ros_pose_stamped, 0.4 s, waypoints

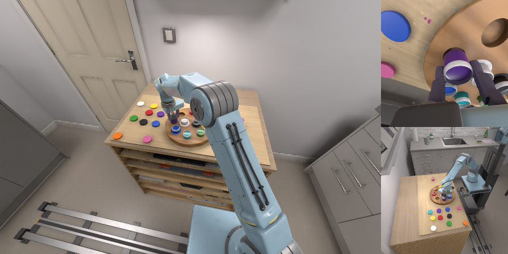R 533 401 75, 0 -1 -100, 70 -71 1, 38. Base. Camera 19 199 582, 67 12 -73, 18 -98 0
pose: {position: {x: 0.5330, y: 0.4006, z: 0.0754}, orientation: {x: 0.925, y: 0.380, z: 0.000, w: 0.003}}
gripper: {position: 0.0379}
base: {forward: 0.0000, left: 0.0000, turn_left: 0.000}

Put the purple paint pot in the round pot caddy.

pose: {position: {x: 0.5329, y: 0.4007, z: 0.0582}, orientation: {x: 0.925, y: 0.380, z: 0.000, w: 0.003}}
gripper: {position: 0.0283}
